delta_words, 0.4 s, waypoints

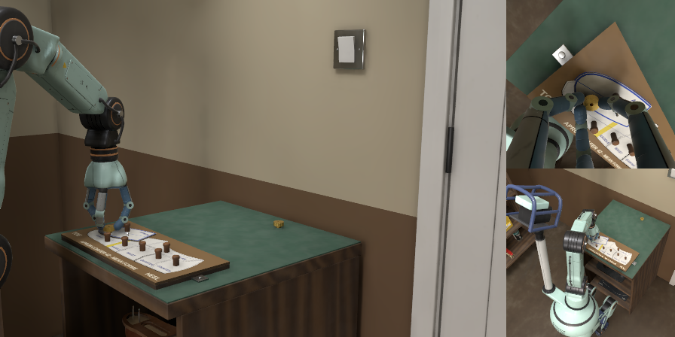R -323 380 1308, 1 100 0, 90 -1 -43, 20, tips 0 -19 145, 10 16 145, -13 -10 137. Base. Camera 414, 0 19 98, 100 0 0

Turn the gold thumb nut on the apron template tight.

R right 1 down 1 near 1 tipaway 0 open 19t500494502i519501502m490522509 B500500500
